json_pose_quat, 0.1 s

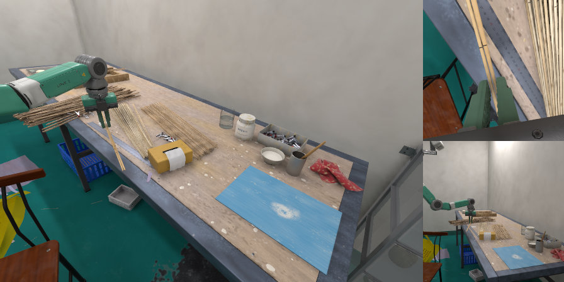R 549 93 103, 1 1 -100, 96 -29 0, 10. Base. Camera 271 -653 497, 68 50 -54, 63 -77 8
{"arm": {"position": [0.549, 0.093, 0.103], "rotation": [0.002, -0.804, -0.594, -0.006], "gripper": 0.010}, "base": [0.000, 0.000, 0.000]}

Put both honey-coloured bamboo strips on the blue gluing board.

{"arm": {"position": [0.566, 0.068, 0.154], "rotation": [0.000, -0.833, -0.553, -0.001], "gripper": 0.009}}
